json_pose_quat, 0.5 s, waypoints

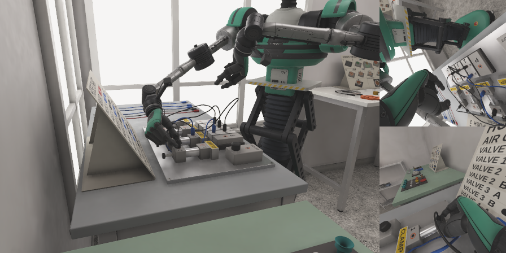R 637 -46 66, -25 70 -67, 94 35 2, 0, tips 20 38 124, 16 60 127, 7 45 63, -10 43 56, -22 41 51. L 435 -26 228, 32 -69 -65, 91 3 41, 15, tips 15 -26 124, 15 -67 125, 7 -43 74, -10 -40 66, -21 -39 59. Base. Camera 1162 488 365, -70 -64 -31, -67 74 0
{"right": {"position": [0.637, -0.046, 0.066], "rotation": [0.328, -0.515, -0.754, -0.241], "gripper": 0.000, "thumb": [0.020, 0.038, 0.124], "index": [0.016, 0.060, 0.127], "middle": [0.007, 0.045, 0.063], "ring": [-0.010, 0.043, 0.056], "little": [-0.022, 0.041, 0.051]}, "left": {"position": [0.435, -0.026, 0.228], "rotation": [0.402, 0.688, 0.593, -0.117], "gripper": 0.015, "thumb": [0.015, -0.026, 0.124], "index": [0.015, -0.067, 0.125], "middle": [0.007, -0.043, 0.074], "ring": [-0.010, -0.040, 0.066], "little": [-0.021, -0.039, 0.059]}, "base": [0.000, 0.000, 0.000]}

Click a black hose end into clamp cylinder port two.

{"right": {"position": [0.636, -0.046, 0.070], "rotation": [0.329, -0.517, -0.755, -0.233], "thumb": [0.019, 0.062, 0.113], "index": [0.021, 0.030, 0.113], "little": [-0.021, 0.041, 0.051]}, "left": {"position": [0.436, -0.026, 0.228], "rotation": [0.401, 0.688, 0.593, -0.117], "thumb": [0.015, -0.025, 0.125], "ring": [-0.010, -0.041, 0.067]}}
